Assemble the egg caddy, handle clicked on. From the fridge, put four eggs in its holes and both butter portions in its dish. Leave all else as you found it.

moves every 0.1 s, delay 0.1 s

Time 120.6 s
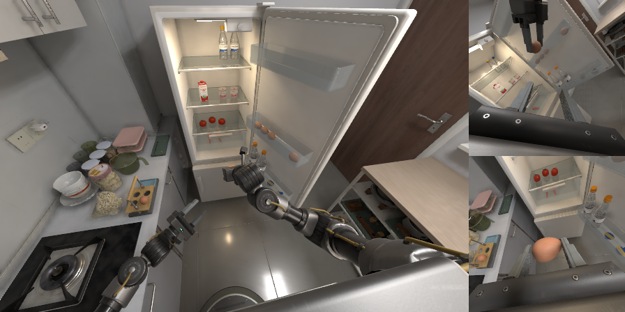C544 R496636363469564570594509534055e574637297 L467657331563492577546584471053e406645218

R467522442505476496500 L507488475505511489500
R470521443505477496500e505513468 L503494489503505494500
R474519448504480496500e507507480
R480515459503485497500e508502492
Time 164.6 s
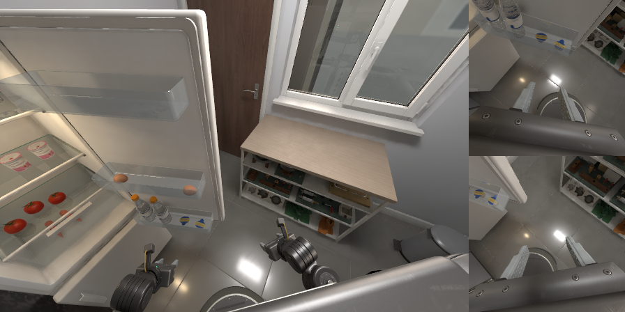C544 R540684308480587544590498544073e588642216 L439683287500587549600502495047e404639191

Re500500500
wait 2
L502507511500501501529
L505515523501502501500e504508521
L509525540501503502500
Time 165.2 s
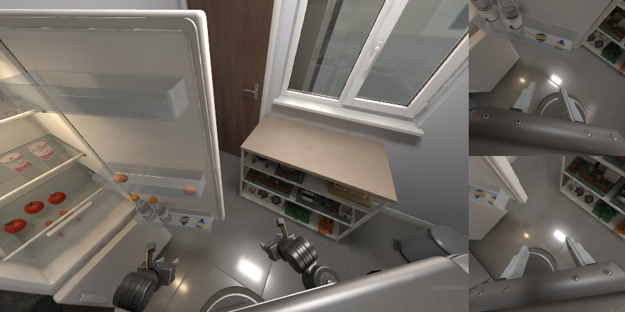C544 R540684308480587544590498544073e588642216 L439685290500587549600503494048e404640193

L511532549500504503500
L512535556499505503500
L512534558499506503500
L513532557498506502500
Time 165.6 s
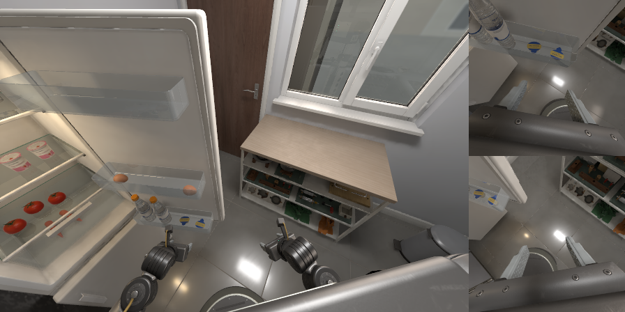C544 R540684308480587544590498544073e588642215 L443698309499587549599507489076e411646209

L513530558497507501500
L514528559495507500500
L515524558495508499500
L514519549496507498500
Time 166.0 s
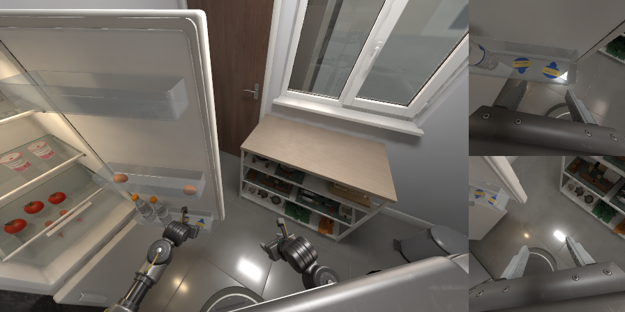C544 R540684308480587544590498544073e588642216 L448710333503590544597507479076e422649232

L511513534497505498500
L505506517498503498500
L502501506499501499500
hold
